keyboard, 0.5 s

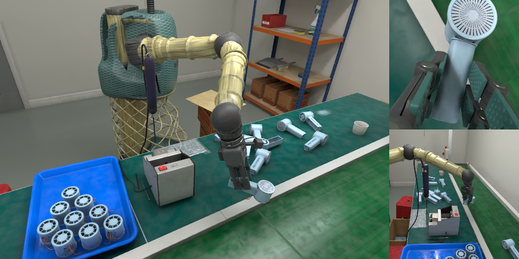R 166 554 603, 31 95 -5, -28 4 -96, 28. Camera 672, 1 52 85, 100 -2 0

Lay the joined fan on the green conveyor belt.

> d33 f33 s49 k5 l10 x28
